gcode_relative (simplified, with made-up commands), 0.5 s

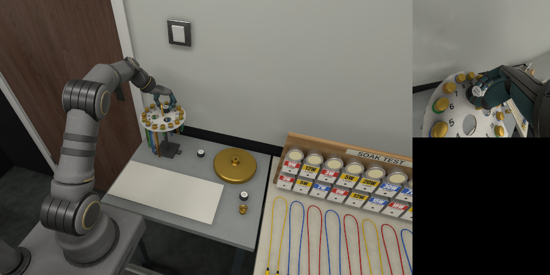R 594 5 224, 1 -1 -100, 50 -86 2, 23, tips 14 21 104, 20 57 106, 6 56 105. Base. Camera -151 -391 847, 69 21 -69, 30 -95 1

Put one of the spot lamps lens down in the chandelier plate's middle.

G91 G1 X0.2 Y-0.8 Z-3.8 A0.0 B0.0 C0.0 S8.3
M100 (thumb) -1.9 -9.1 3.1
M100 (index) 0.7 5.2 1.7
M100 (middle) 0.4 4.0 2.1
